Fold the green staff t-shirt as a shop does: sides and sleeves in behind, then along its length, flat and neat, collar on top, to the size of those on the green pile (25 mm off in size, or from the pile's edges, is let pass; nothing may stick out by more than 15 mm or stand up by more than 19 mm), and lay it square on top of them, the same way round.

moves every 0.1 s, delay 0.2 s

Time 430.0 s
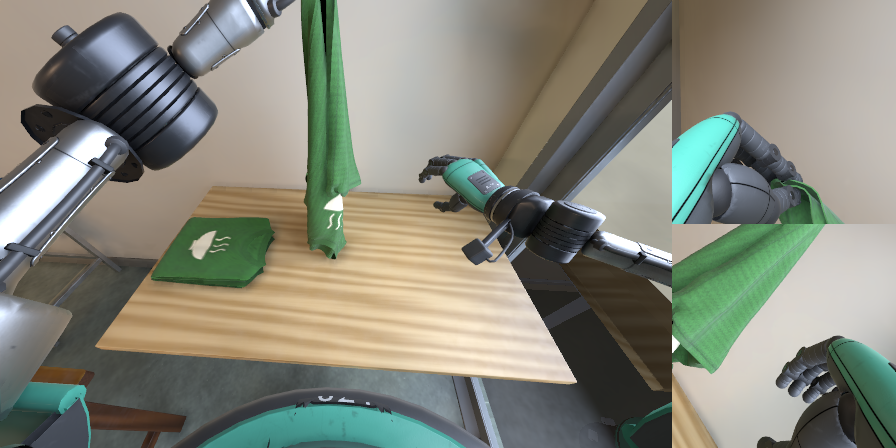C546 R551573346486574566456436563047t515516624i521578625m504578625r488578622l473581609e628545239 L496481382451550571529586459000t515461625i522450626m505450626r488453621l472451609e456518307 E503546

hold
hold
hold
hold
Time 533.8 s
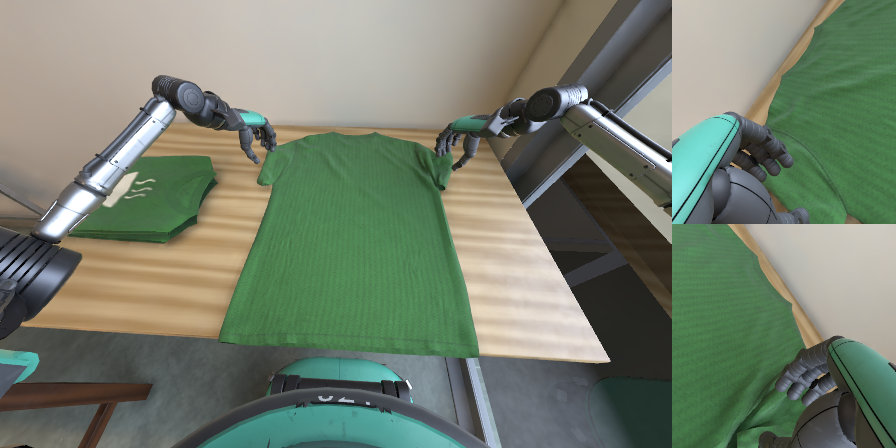C554 R571592368496600507454492588039t515520624i521574625m504574625r488575621l473577609e612554262 L453592374504600506446507416039t515480624i521426626m504426625r488425622l472423609e399564275 E503546

B440512499
B439512500
B443511500
B452510499
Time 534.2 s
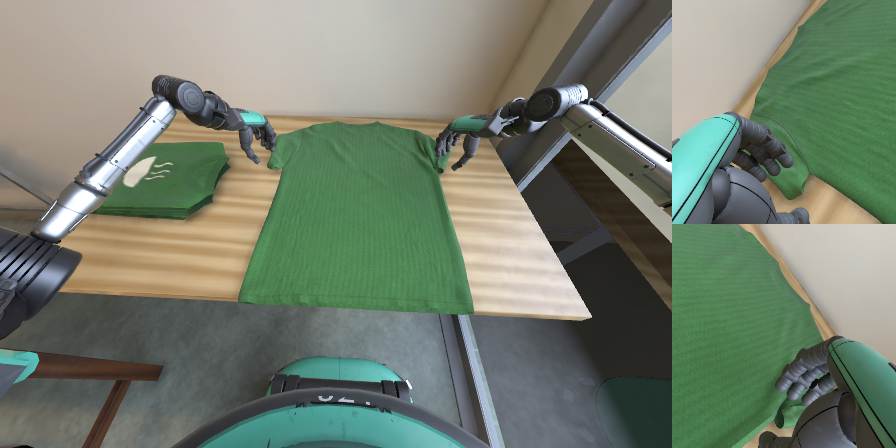C554 R571591369496600508454491588039t515520624i521574625m504574625r488575621l473577609e612554263 L453591375504600507446508416039t515480624i521426626m504426625r488425622l472423609e399564276 E503546

B463507499
B478504500
hold
hold
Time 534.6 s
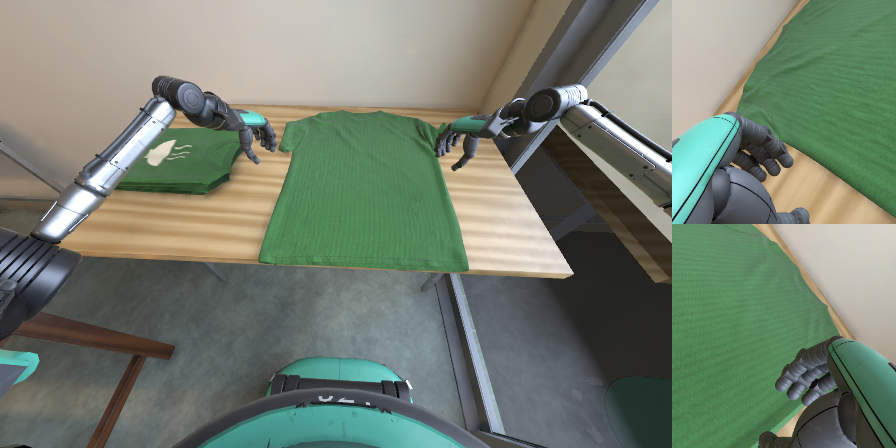C554 R571591369496600508454491588039t515520624i521574625m504574625r488575621l473577609e613554266 L453591375505600507446508416039t515480624i521426626m504426625r488425622l472423609e400564279 E503546

hold
hold
hold
hold
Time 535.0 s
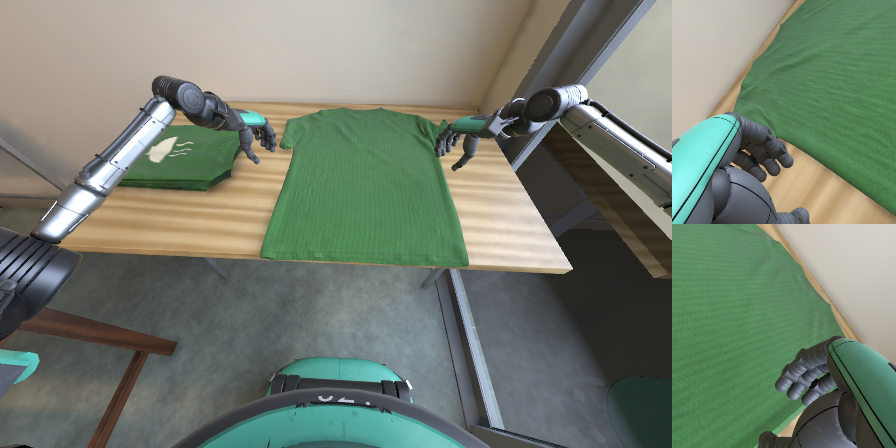C554 R571592368496600507454492588039t515520624i521574625m504574625r488575621l473577609e613554265 L453592374504600506446508416039t515480624i521426626m504426625r488425622l472423609e400564278 E503546

hold
hold
hold
hold
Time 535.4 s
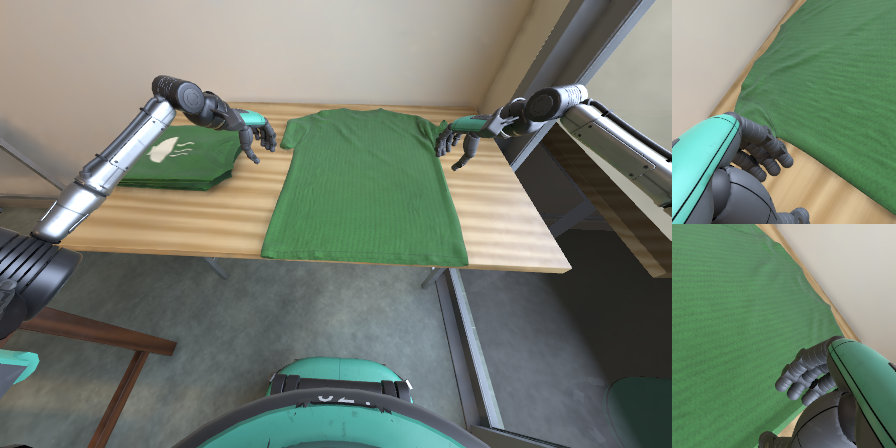C554 R571591369496600508454491588039t515520624i521574625m504574625r488575621l473577609e613554266 L453591375504600507446508416039t515480624i521426626m504426625r488425622l472423609e400564279 E503546

hold
R500495499 L500495499
R500489500e496498499 L500489500e504494499
R500480500501500500500e492493498 L500480500501500500500e507487497
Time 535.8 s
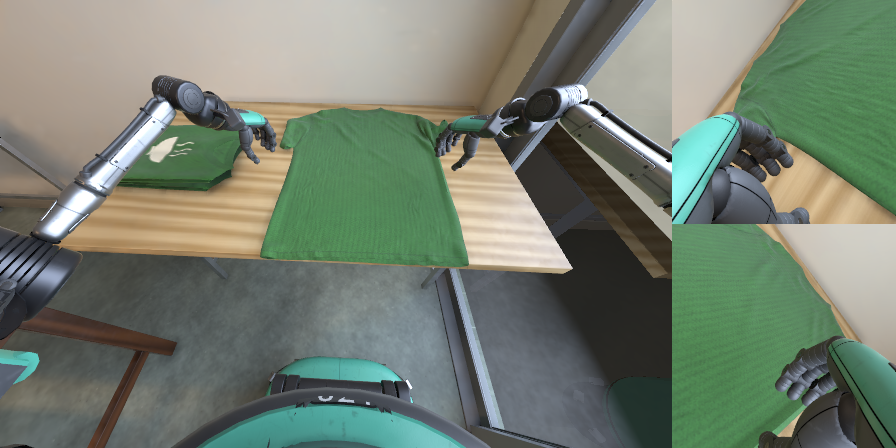C554 R571591369496600508454491588039t515520624i521574625m504574625r488575621l473577609e613554266 L453591375504600507446508416039t515480624i521426626m504426625r488425622l472423609e400564279 E503546

R500473499e490486498 L500473499e508480496
R500471498e491483499 L500471498e508477498
R500473499e492482500 L500473499e507478499
R500479500e493483499 L500479500e506479498
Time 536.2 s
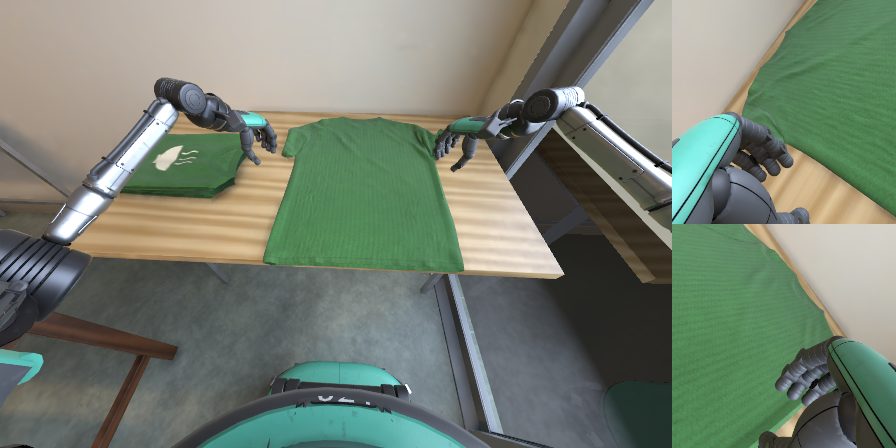C552 R571590372496600508454491588039t515520624i521574625m504574625r488575621l473577609e610557268 L453590378504600508446509416039t515480624i521426626m504426625r488425622l472423609e403565281 E503546

R500480501e493483499 L500481500e506479498
R500479500e493482499 L500479500e506479498
R500479500e493481499 L500479500e506478498
R500480499e493481499 L500480500e506478498
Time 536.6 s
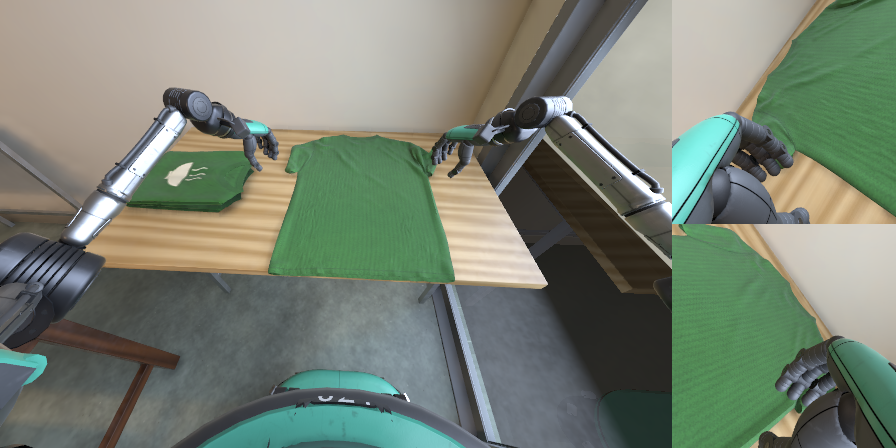C550 R571590376496600508454491588039t515520624i521574625m504574625r488575621l473577609e607560271 L454591381504600507446509416039t515480624i521426626m504426625r488425622l472423609e405566284 E503546

R500479500e493481499 L500479500e506478498
R500479500e493481500 L500478500e506478498
R500480500e492482500 L500480500499500500500e506479498
R500485500499500500500e491484499 L500485500e507481498
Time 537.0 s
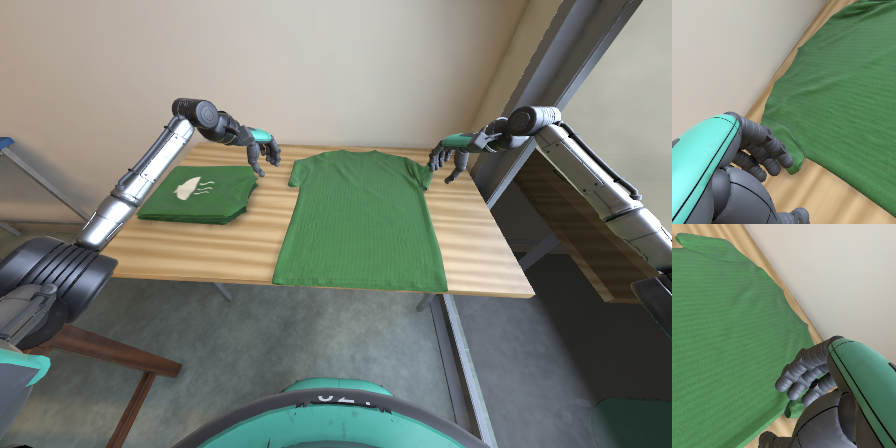C548 R571592379496600508454491588039t515520624i521574625m504574625r488575621l473577609e605562274 L454592385504600508446509416039t515480624i521426626m504426625r488425622l472423609e408568286 E503546

R500493500e492492500 L500493500e506489498
Re495499500 Le503497498
hold
hold
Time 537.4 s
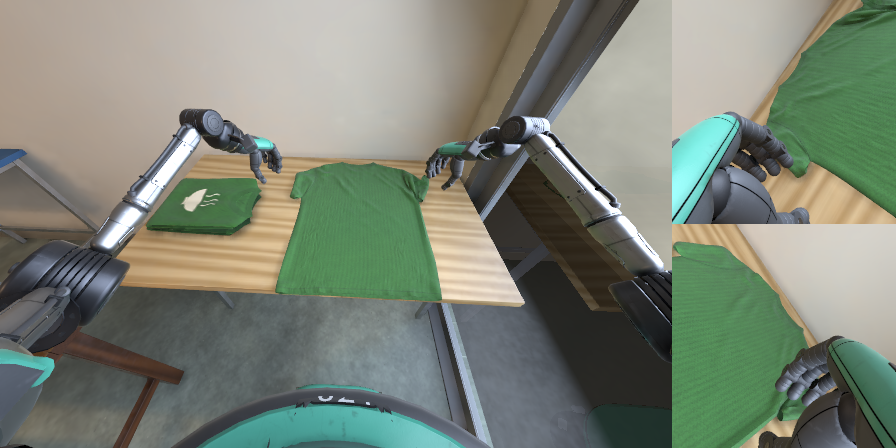C547 R571596381496600507454491588039t515520624i521574625m504574625r488575621l473577609e602567277 L454596387505600507446508416039t515480624i521426626m504426625r488425622l472423609e410571288 E503546

hold
hold
R500501494500498500500t500497500i500502500m500502500r500502500l500502500 L500501494500502500500t500502500i500498500m500498500r500498500l500498500
R500505489499495499500 L500505488499505501500
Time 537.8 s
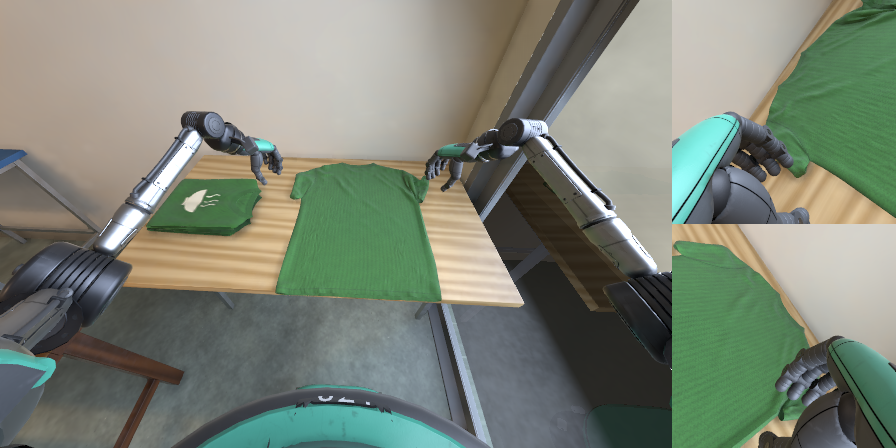C547 R571595381496600507454492588039t515520624i521574625m504574625r488575621l473577609e602567276 L454596387504600507446508416039t515480624i521426626m504426625r488425622l472423609e410571288 E503546

R501509484499493499500t500498500 L500509483499507501500t500502500
R500510482499492499500 L501510482499508501500
R500511480498491499500 L501511480499508501500
R500512479498491499500 L501512478498509501500
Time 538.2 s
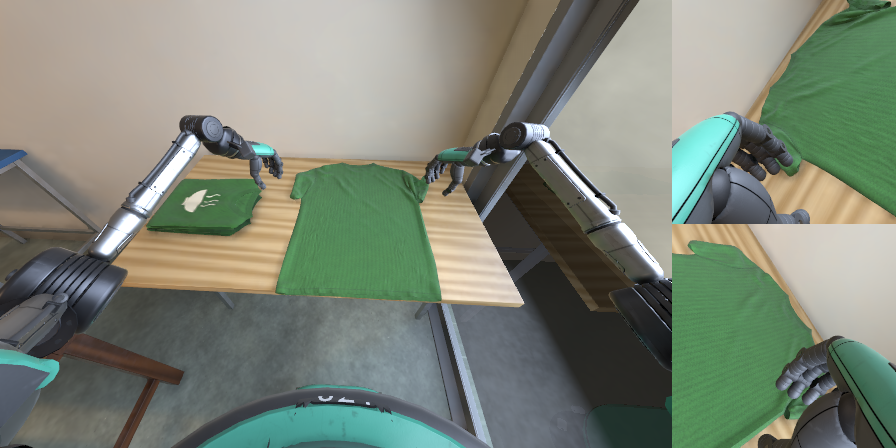C547 R572598376497600506448493585043t515518624i521576625m504576625r488576621l473579609e604568272 L454598382504600506440507420043t515482624i521424626m504424625r488424622l472422609e407573284 E503546

R500514477498490499500 L501514476498510501500
R501515475498489499500 L502515476498511501500
R500517474498488499500 L502516474498512501500
R501518474498488499500 L502518473498512501500
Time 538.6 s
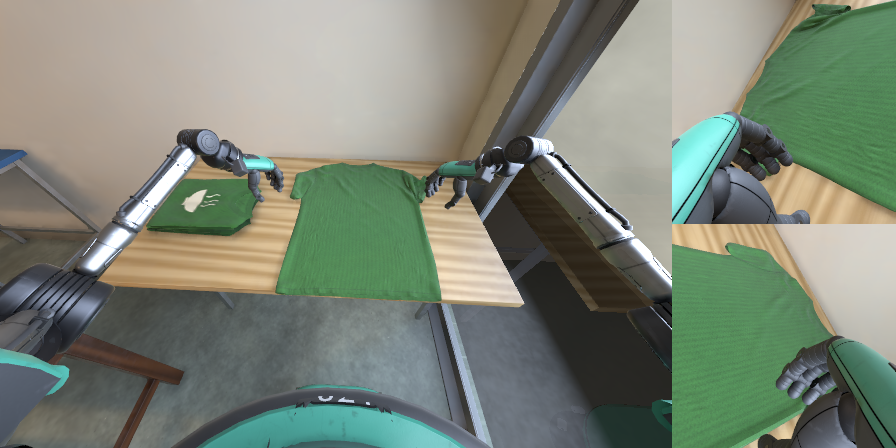C547 R572604367498600504437496577043t515518624i521576625m504576625r488576621l473579609e608570267 L455604373503600503430504429043t515482624i521424626m504424625r488424622l472422609e404575279 E503546

R500519474499487499500 L502519473499513501500
R500519473499487499500 L502520473499513501500
R500520473499487499500 L503520473499513501500
R500520473499487499500 L503520473499513501500
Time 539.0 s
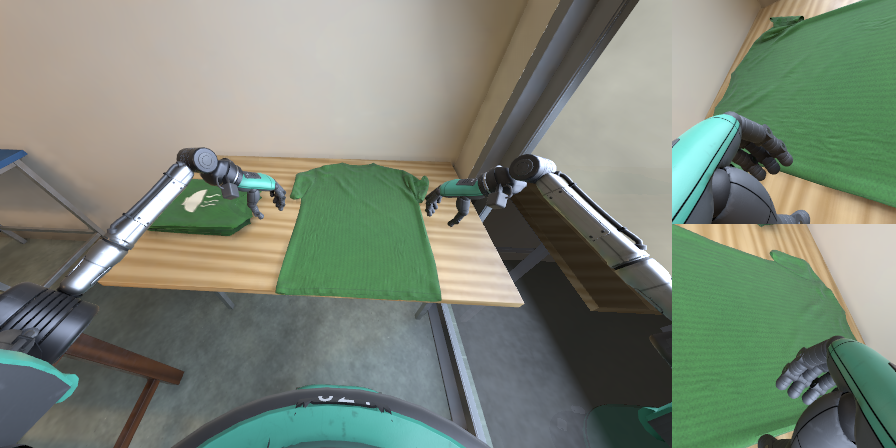C547 R572612357499600502424498565043t515518624i521576625m504576625r488576621l473579609e611571260 L455611362501600501419502442043t515482624i521424626m504424625r488424622l472422609e400577273 E503546

R500521474499487500500 L503520473499513501500
R500521474499487500500 L503521473499513501500
R500521475499487500500 L503521474500513500500
R500520475500487500500 L504521476500513500500
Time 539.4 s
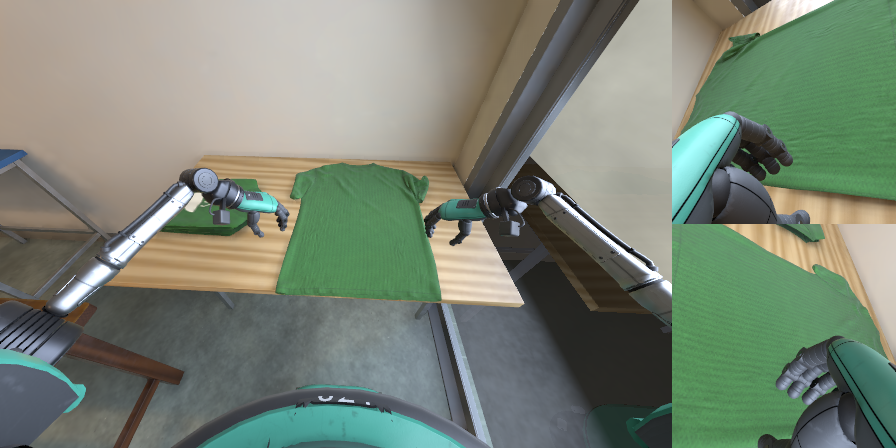C547 R572620346500600501413500550043t515518624i521576625m504576625r488576621l473579609e613572254 L456620351500600500409500458043t515482624i521424626m504424625r488424622l472422609e397579267 E503546

R500520477500488500500 L503520477500512500500
R500520478500489500500 L504520478499511500500
R500519480499489500500 L504519480499511500500
R500518481499490500500 L504518482500510500500
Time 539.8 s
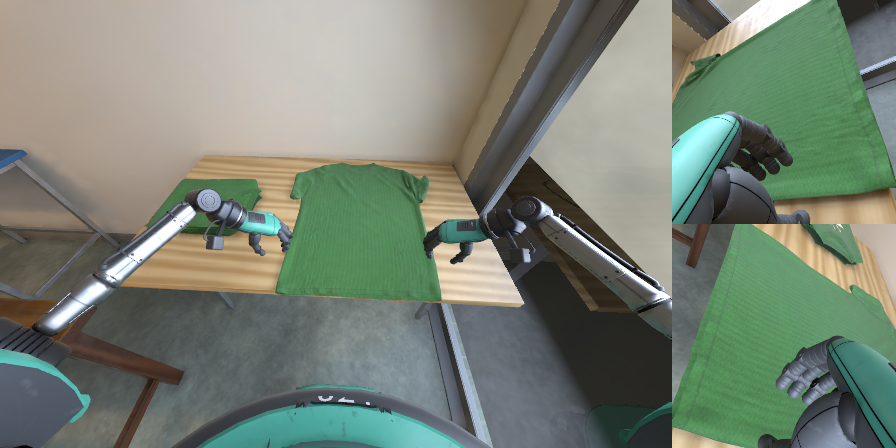C547 R572629336500600501406500534043t515518624i521576625m504576625r488576621l473579609e614573249 L458629341500600501403500475043t515482624i521424626m504424625r488424622l472422609e396580262 E503546

R500517483500491500500 L503517483500509500500
R500515485500491500500 L503516485500508500500
R500513487500492500500 L503514487500508500500
R499511489500494500500 L503511489500506500500
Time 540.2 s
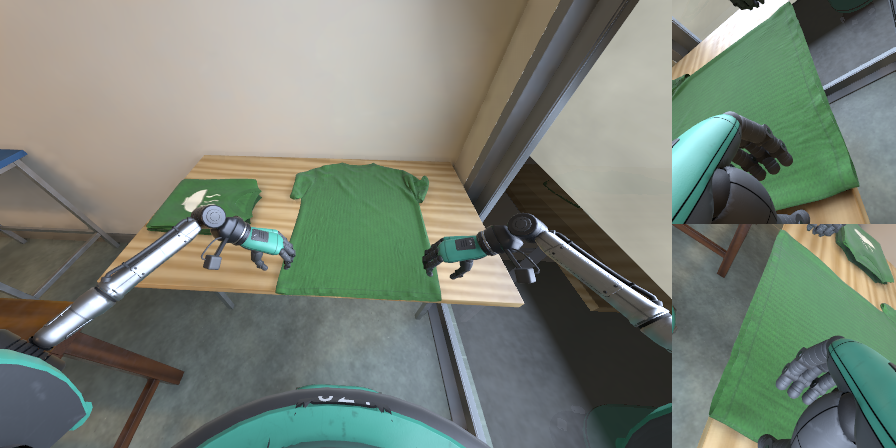C547 R572636328500600501402500520043t515518624i521576625m504576625r488576621l473579609e615574246 L459636333500600500401500488043t515482624i521424626m504424625r488424622l472422609e396582260 E503546

R500507493 L501506493499504500500
hold
L500500500500500500500
hold
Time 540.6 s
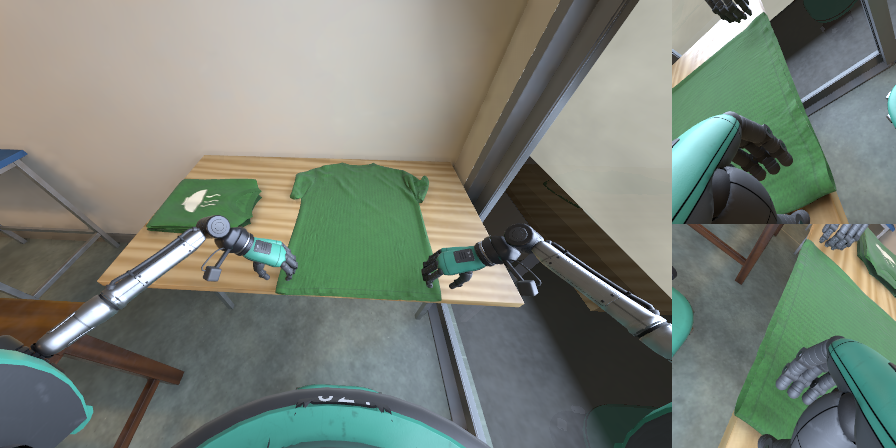C547 R572640325500600501401500513043t515518624i521576625m504576625r488576621l473579609e614575245 L460640329500600500400500496043t515482624i521424626m504424625r488424622l472422609e396583259 E503546

hold
R500503500 L500503500
R500506500 L500506500
R500509500 L501510500
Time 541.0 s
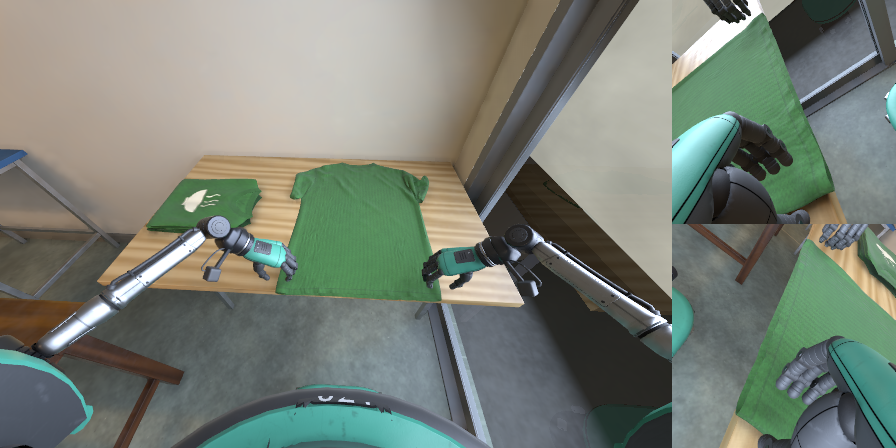C547 R572640325500600501401500513043t515518624i521576625m504576625r488576621l473579609e614575245 L460640330500600500400500496043t515482624i521424626m504424625r488424622l472422609e396583259 E503546

R500511501 L501512500
R500512500 L501513499
R500512500 L501512499
R500510500 L501511500
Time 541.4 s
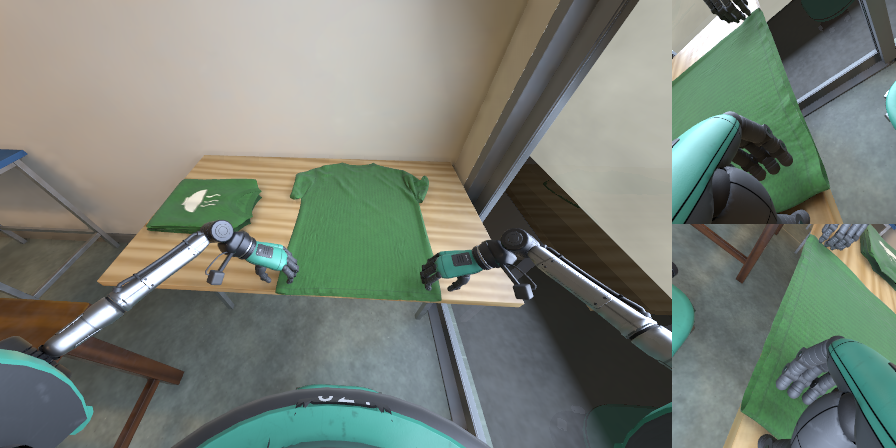C547 R572645325500600501401500514043t515518624i521576625m504576625r488576621l473579609e613577246 L461645330500600500400500496043t515482624i521424626m504424625r488424622l472422609e398584259 E503546

R500508500500499500500 L501509500
R500504500
hold
Li500499500
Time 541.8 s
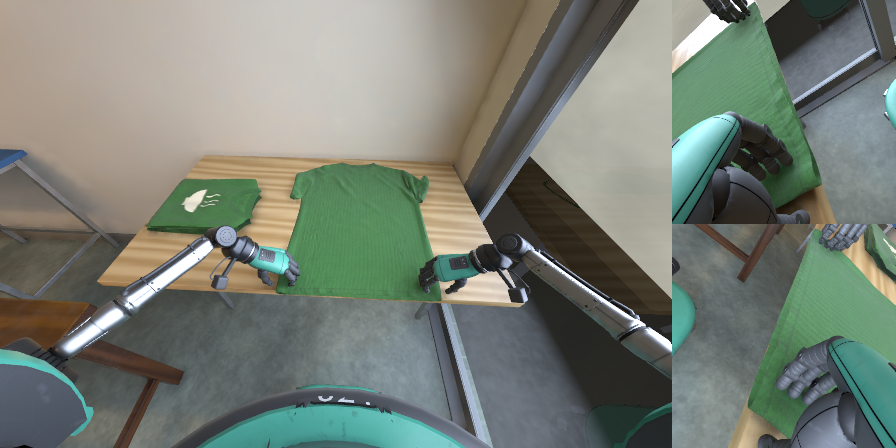C547 R572648325500600501401500513043t515518624i521576625m504576625r488576621l473579609e612578247 L461648330500600500400500496043t515482624i521425626m504424625r488424622l472422609e399585259 E503546

L500501500
Rt500503500i500498500m500497500r500498500l500498500 Lt500497500i500503500m500502500r500503500l500503500
Rt500505500i500496500m500495500r500496500l500496500 Lt500495500i500505500m500505500r500505500l500505500
R499500500i500496500m500495500l499496500 Lt500495500i500505500r500505500l500505500
Rt500504500i500496500m500495500r500496500l499496500 L500501500t500496500i500506500m500505500r500505500l500505500
Rt500504500i500496500m500495500r500496500l500495500 Lt500496500i500506500m500505500r500505500l500505500
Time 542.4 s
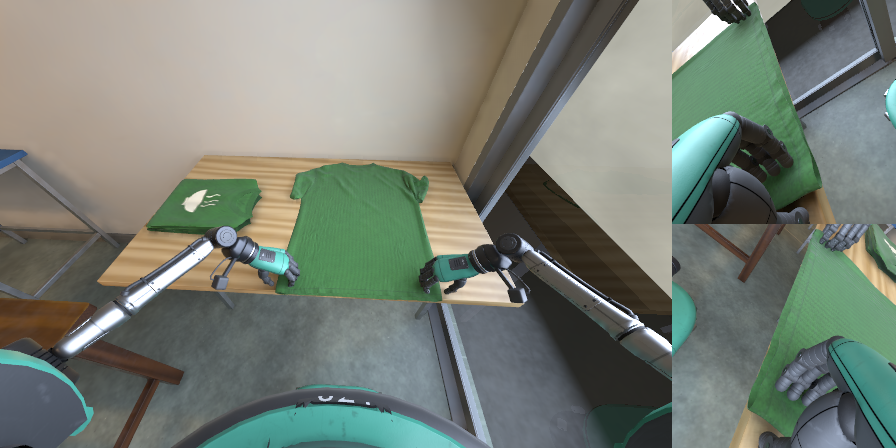C547 R572648325500600501401500513035t515522624i521573625m504572625r488573621l473575609e612578247 L461648330500600500400500496035t515478624i521428626m504428625r488428622l472426609e399585259 E503546

Ri500496500m500495500r500496500l500495500 Lt500496500i500506500m500505500r500505500l500505500
Rt500503500i500496500m500495500r500496500l500495500 Lt500496500i500506500m500505500r500505500l500505500
Rt500504500i500496500m500495500r500496500l500495500 Lt500496500i500506500m500505500r500505500l500505500
Ri500496500m500495500r500496500l500495500 Lt500496500i500507500m500505500r500505500l500505500
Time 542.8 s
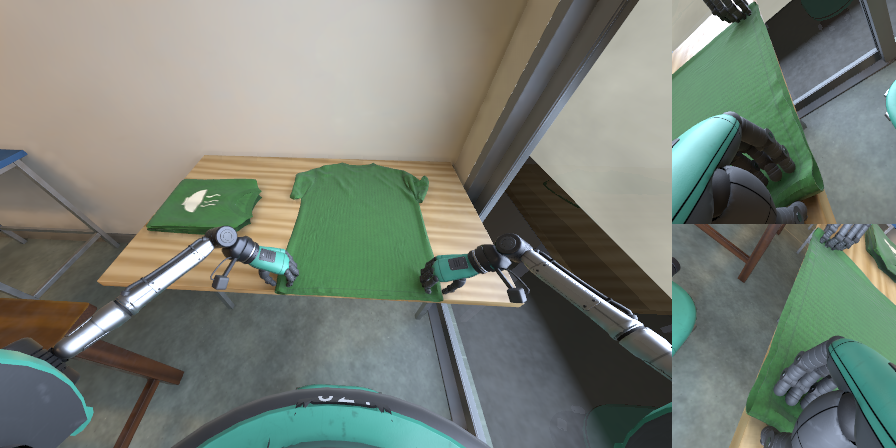C547 R572648325500600501401500513027t515525624i521568625m504566625r488568621l472570609e611578247 L461648330500600500400500495025t515474624i521434626m504433625r488434622l472432609e399585259 E503546

Rt500504500i500496500m500495500r500496500l500495500 Lt500496500i500507499m500505500r500505500l500505500
Rt500504500i500496500m500494499r500496500l500495500 Lt500496500i500508499m500505500r500505500l500505500
Rt500504500i501496500m500494499r500496500l500495500 Lt500495500i500507499m500505500r500505500l501505500
Rt499504500i501496500m500495500r500496500l500495500 Lt500495500i500506500m500505500r500505500l501505500
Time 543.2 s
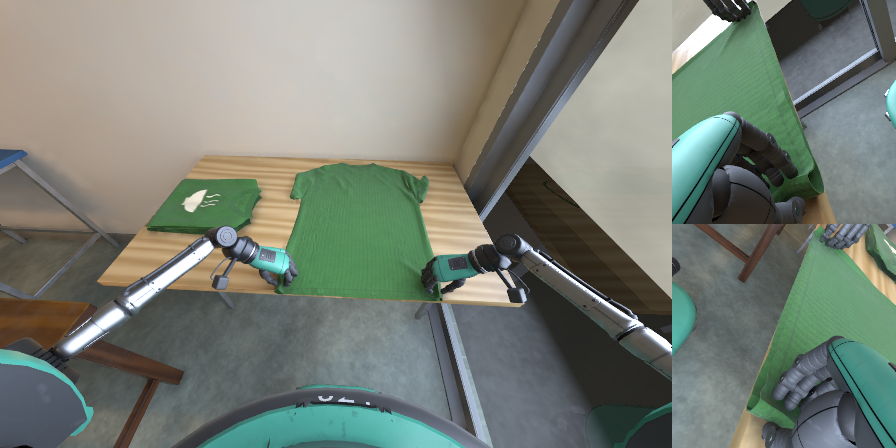C547 R571648325500600501401500513017t516530624i520563625m504561626r488563621l472564609e611578247 L461648330500600500400500495015t515469624i521440626m504439625r488440622l472438609e399585259 E503546

Rt499504500i500495500m500496500r500496500l500495500 Lt500495500i500506500m500505500r500505500l500505500
Rt500504500i500495500m500495500r500496500l500495500 Lt500495500i500506500m500505500r500505500l500505500
Rt500505500i500495500m500495500r500496500l500495500 Lt500495500i500508499m500506500r500506500l500505500
Rt500505500i500495500m500495500r500496500l500494500 Lt500494500i500508498m500506500r500506500l500505500
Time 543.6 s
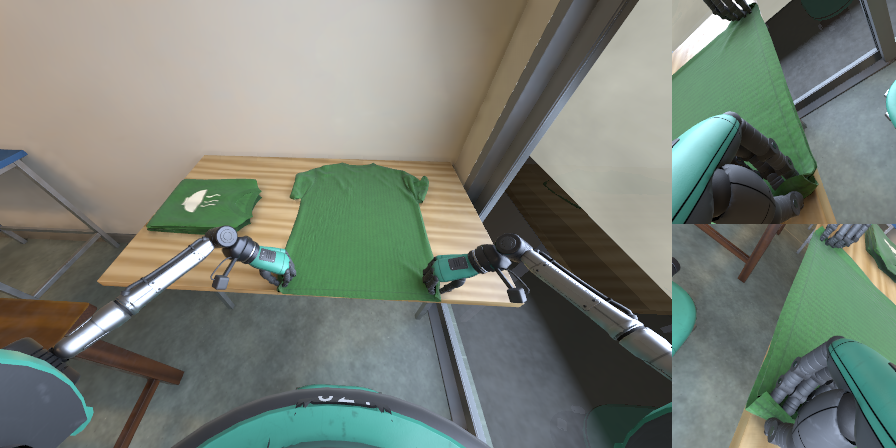C547 R571648325500600501401500513008t515534624i521558625m504555625r488559621l472557609e611578247 L461648330500600500400500495004t515464625i521445627m504445626r488446622l472444609e399585259 E503546

Rt500505500i500495500m500495500r500496500l500494500 Lt500494500m500506500r500505500l500505500
Rt500505500i500494500m500494500r500496500l500495500 Lt500492499m500506499
Rt500507499i500494499m500494499r500496500 Lt500488496i499507497m501504498
Rt500507499i500493498m500498498r500496500 Lt503471488i498516493m501508496
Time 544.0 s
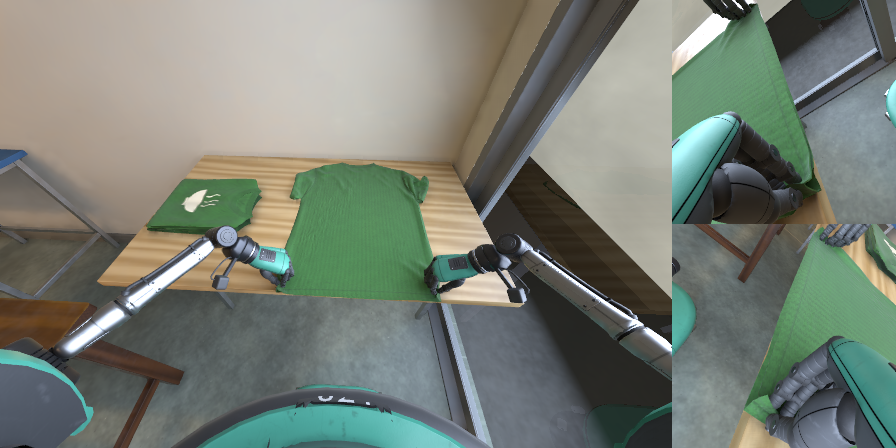C547 R571648325500600501401500513001t515536625i521553626m504552627r488554621l472550610e612578247 L461648330500600501400500496000t515462626i522448626m503450626r487452622l472450609e399585259 E503546

Rt502521493i499489496m500492496r500494500 Lt505458477i497525488m501511493
Rt504536483i498482492m501488493 Lt506455473i497527486m501513492
Rt506545473i496476487m502484492r500497500
Ri497475487 Li497527486
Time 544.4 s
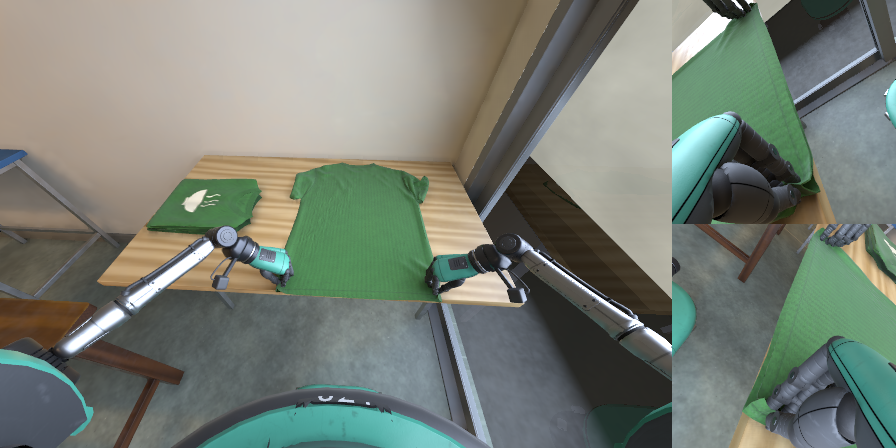C547 R572648325500600501401500513000t515539625i521551626m503549626r488548622l472549609e612578247 L461648330500600500400500496000t515459625i521448626m503451625r487453622l472451609e399585259 E503546

L500501499
R499500500
L501501499
R498500500t507540475
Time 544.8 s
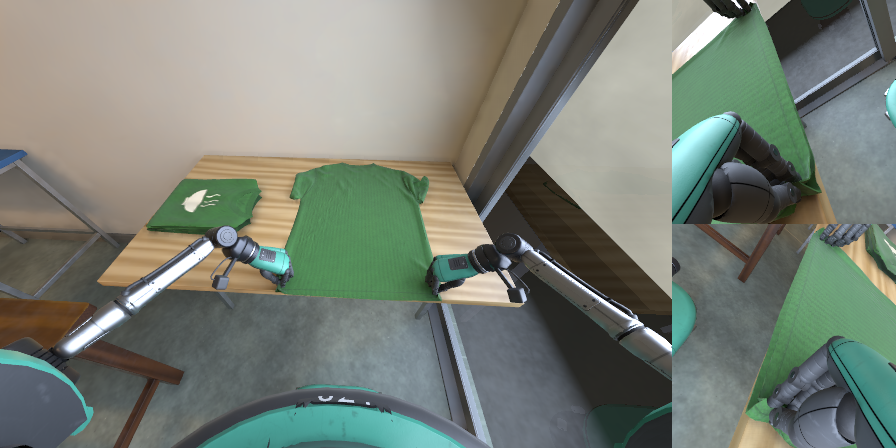C547 R571648325500600501401500513000t514543624i522552626m503549626r488547622l472549609e612578247 L461648330500600501400500496000t516459625i522448626m505450626r487453622l472451609e399585259 E503546

L502501499
R498501500
R498501501 L502501500
R498500501 L502501500
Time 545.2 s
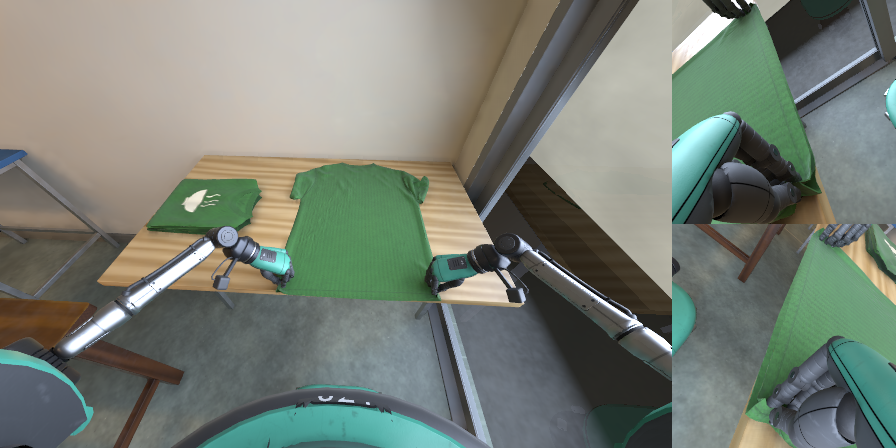C547 R571648325500600501401500513000t514543624i522552626m503549626r488547621l472549609e611578247 L462648330500600501400500496000t516459625i522448626m505450626r487453622l472451609e399585259 E503546

R498500500 L502501500
L502501500
R499501500 L502501499
R499501500 L502501499
